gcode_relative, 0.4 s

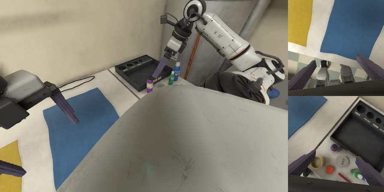R 266 -551 175, 37 4 -93, 10 -100 0, 128. L 367 -64 201, 0 0 -100, 0 -100 0, 128. Base. Head -63 45. Camera 107 -72 476, 32 -62 -71, -89 -46 0

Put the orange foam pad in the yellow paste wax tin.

T1 G91 G1 X-8.8 Y1.7 Z-12.9 A-0.9 B0.7 C7.0 S88.0
